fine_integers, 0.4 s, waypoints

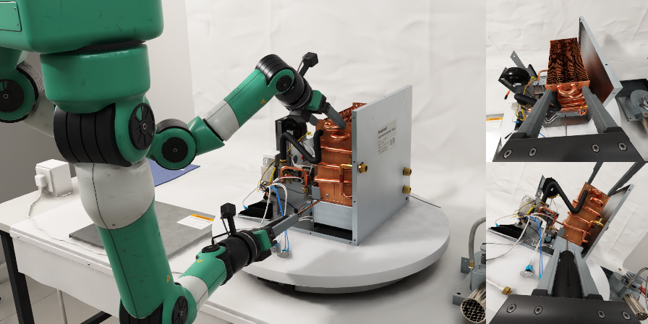R 478 24 179, 97 25 0, 24 -90 37, 27. L 625 40 369, 79 21 -58, 26 -97 0, 62. Base. Camera -274 -864 689, 56 77 -30, 80 -60 -6
47806,2355,17871,20602,6726,21587,2737,62499,4025,36900,-26647,-3478,-13754,6192,0,0,0

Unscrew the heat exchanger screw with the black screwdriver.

47812,2344,17880,27634,-5531,25124,28,63894,4417,35751,-26608,-3528,-13893,2492,1,-2,0
